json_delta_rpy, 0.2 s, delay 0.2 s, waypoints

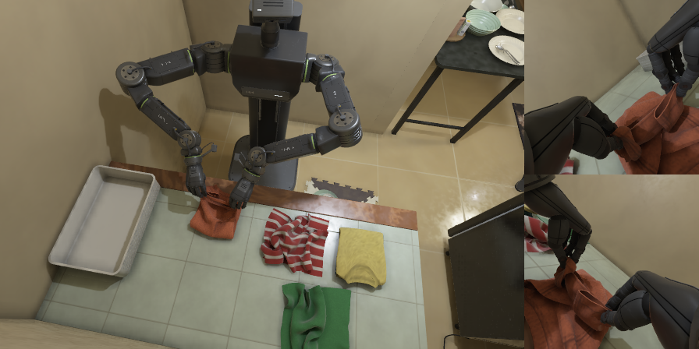R 553 -163 935, 29 20 -93, 92 19 33, 0, tips 12 33 105, 15 45 106, 3 43 106, -11 38 102, -24 40 92. L 577 -51 935, 27 -22 -94, -91 26 -33, 0, tips 13 -32 104, 18 -44 106, 4 -42 105, -10 -39 102, -24 -40 92. Base. Camera 949 87 1909, -46 -5 -89, -15 99 2

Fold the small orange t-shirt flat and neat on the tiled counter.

{"right": {"position": {"x": -19.1, "y": 0.0, "z": -19.8}, "rotation": {"roll": 1.3, "pitch": -6.2, "yaw": -0.1}, "thumb": {"thumb_x": 3.2, "thumb_y": 22.5, "thumb_z": -9.6}, "index": {"index_x": 1.1, "index_y": -14.6, "index_z": -6.0}, "middle": {"middle_x": 1.1, "middle_y": -6.4, "middle_z": -3.5}, "ring": {"ring_x": 0.0, "ring_y": -0.1, "ring_z": -0.1}, "little": {"little_x": 0.2, "little_y": 0.8, "little_z": -0.1}}, "left": {"position": {"x": -16.6, "y": 1.2, "z": -19.0}, "rotation": {"roll": -1.6, "pitch": -5.9, "yaw": 0.1}, "thumb": {"thumb_x": 5.8, "thumb_y": -38.2, "thumb_z": -24.4}, "index": {"index_x": -3.0, "index_y": 25.1, "index_z": -13.4}, "middle": {"middle_x": 0.2, "middle_y": 11.5, "middle_z": -6.5}, "ring": {"ring_x": 0.0, "ring_y": 0.1, "ring_z": 0.0}, "little": {"little_x": 0.1, "little_y": 0.0, "little_z": 0.0}}, "base": {"forward": -1.0, "left": 0.1, "turn_left": 0.0}}
